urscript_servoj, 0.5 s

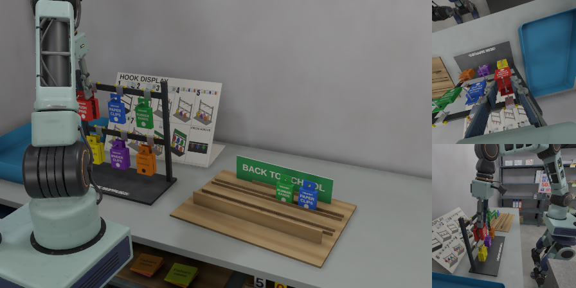R joints -32 31 13 75 -14 67 45, 506 367 310, 18 2 -98, -5 100 1, 34. Torso joints 427. Base. Camera -540 -628 780, 81 41 -43, 45 -89 -1
servoj([-0.5539, 0.5396, 0.2316, 1.3092, -0.2476, 1.1657, 0.7779])
rq_move(191)
set_torso([0.427])
set_base([0.000, 0.000, 0.0000])

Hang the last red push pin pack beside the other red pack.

servoj([-0.5477, 0.5753, 0.2274, 1.2599, -0.2499, 1.1743, 0.7617])
rq_move(206)
